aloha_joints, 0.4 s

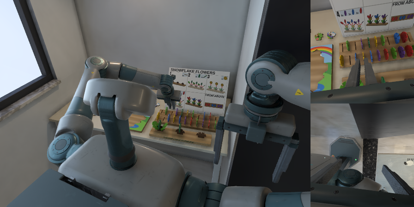R joints 6 122 59 139 -21 96 -109, 186 -277 421, 0 0 -100, 0 -100 0, 128. L joints 110 28 -116 100 -107 66 86, 734 151 159, 49 7 -87, 15 -99 0, 12. Torso joints 608. Base. Camera -216 -247 845, 74 40 -54, 44 -89 -5
[1.916, 0.487, -2.018, 1.750, -1.861, 1.160, 1.501, 0.10, 0.103, 2.137, 1.024, 2.431, -0.358, 1.668, -1.910, 1.00, 0.608, 0.000, 0.000, 0.000]

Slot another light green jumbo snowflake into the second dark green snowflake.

[1.824, 0.550, -2.068, 1.572, -1.985, 1.000, 1.373, 0.18, 0.104, 2.137, 1.024, 2.429, -0.357, 1.670, -1.911, 1.00, 0.607, 0.000, 0.000, 0.000]
